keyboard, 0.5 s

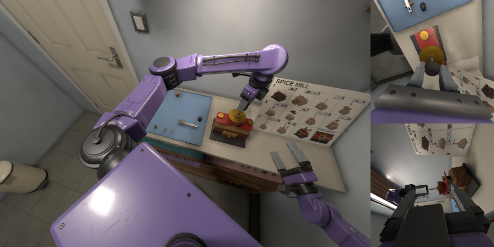R 395 484 174, -14 0 99, 0 100 0, 94. L 263 427 362, 0 100 0, 73 0 68, 37. Base. Head 40 58. Camera 662, 0 85 53, 100 0 0

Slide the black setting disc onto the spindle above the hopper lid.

L> a2 f9 x10
